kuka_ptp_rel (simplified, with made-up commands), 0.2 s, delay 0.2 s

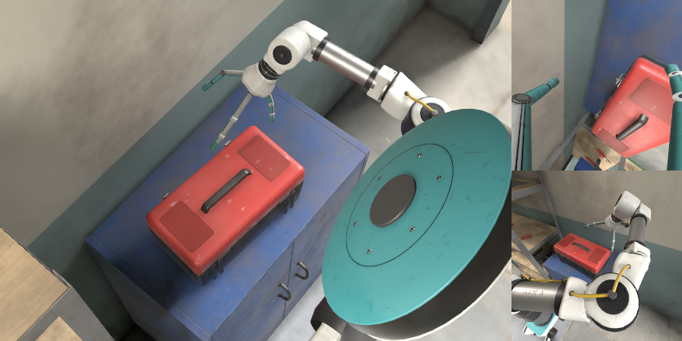R joints 112 75 -105 83 -63 72 15, 596 -377 1177, 35 42 -84, -93 24 -27, 175, tips 0 -90 199, 119 67 179, -120 69 177. Torso joints 429. Base. Camera -60 295 2670, 29 -36 -89, -77 -63 0

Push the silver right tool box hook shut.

PTP_REL {A1 2.44, A2 5.52, A3 3.72, A4 8.13, A5 -4.67, A6 3.75, A7 11.66}
